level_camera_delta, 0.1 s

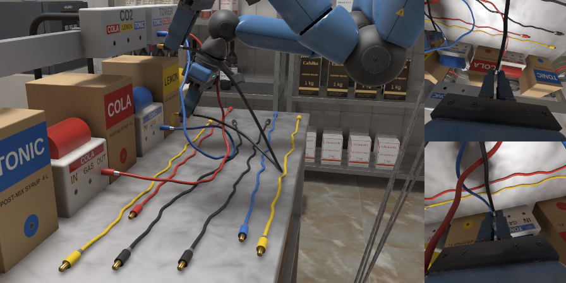R -63 272 1064, -40 91 6, -25 -4 -97, 12. L -67 79 809, -44 89 12, -26 0 -96, 12. Base. Camera 364, 0 31 95, 100 0 0

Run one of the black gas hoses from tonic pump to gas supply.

R493513503500500500488 L488500503500500500488 B500500500
